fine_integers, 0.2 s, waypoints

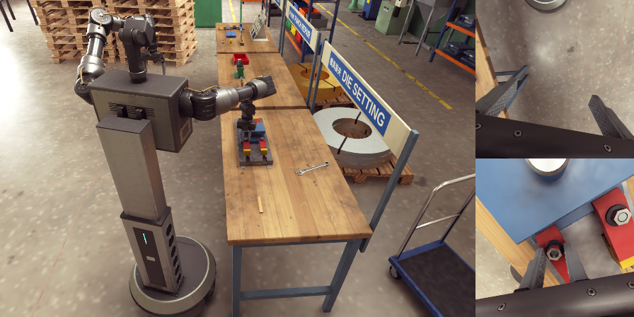R 547 -346 103, 0 0 -100, 0 -100 0, 28. L 590 229 447, 0 0 -100, 0 100 0, 110. Base. Camera -960 -649 1163, 76 18 -62, 24 -97 1
54734,-34568,10301,31406,-2,-29,2831,58991,22947,44658,-4,-31413,-4,11000,0,0,0

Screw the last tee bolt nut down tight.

54713,-34564,10399,30266,8354,-27,2831,58989,22941,44649,-3,-31415,0,11000,1,-2,-2
